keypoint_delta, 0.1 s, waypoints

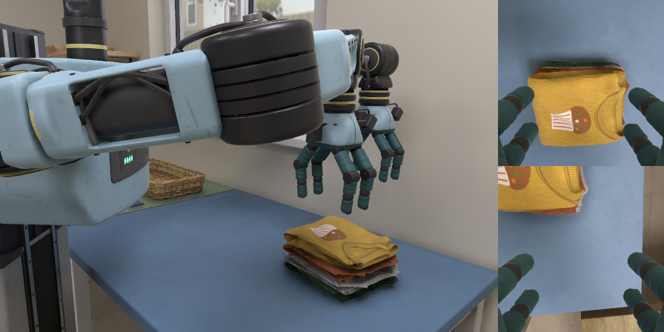R 134 177 619, 1 100 1, 57 0 -82, 80, tips 18 -48 131, 19 48 131, -19 48 131, -19 -48 131. L 253 177 815, 0 100 0, 57 0 -82, 80, tips 18 48 131, 19 -48 132, -19 -48 132, -19 48 131. Base. Camera 392, 0 21 98, 100 -1 0

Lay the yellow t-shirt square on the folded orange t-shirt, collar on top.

R476487490489499511505499489t500492500i500508500m500507500r500492500 L462487544505500491491498511t500507500i500493500m500493500r500508500 B500500500
